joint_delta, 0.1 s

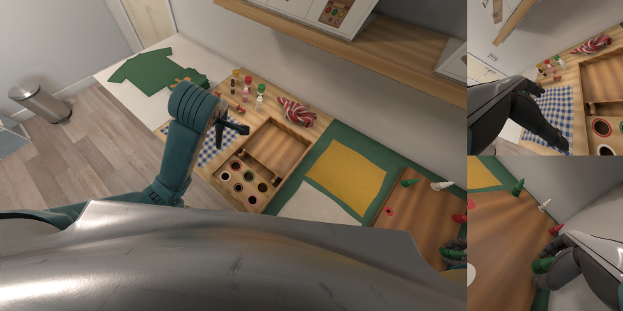R joints -34 25 58 86 51 -44 -15, 128 -696 39, -1 -8 -100, 74 -67 5, 39, tips 15 20 124, 24 74 126, 7 74 125. L joints 23 -4 -33 130 -16 -115 24, 403 73 238, 0 0 -100, -100 0 0, 96, tips 15 12 123, 21 -106 124, 4 -106 125. Torso joints 354. Base. Camera 115 6 630, 45 4 -89, 10 -100 0

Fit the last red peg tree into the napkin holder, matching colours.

R500500500500500500500504t500498500i500502500m500502500
